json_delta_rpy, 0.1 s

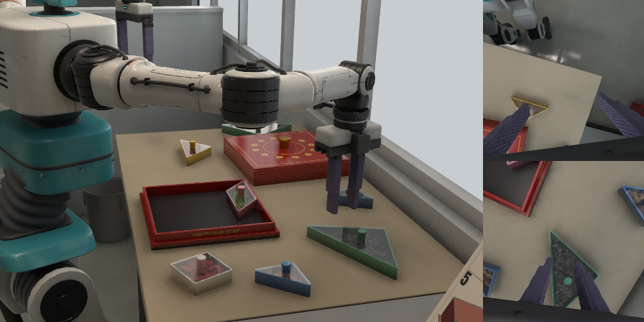R 444 -477 89, -1 1 -100, 99 -13 -1, 40. L 412 296 256, 0 0 -100, 0 100 0, 128. Base. Camera -420 -1229 593, 59 73 -35, 78 -62 2

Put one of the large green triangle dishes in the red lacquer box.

{"right": {"position": {"x": 4.1, "y": -22.1, "z": -1.9}}}
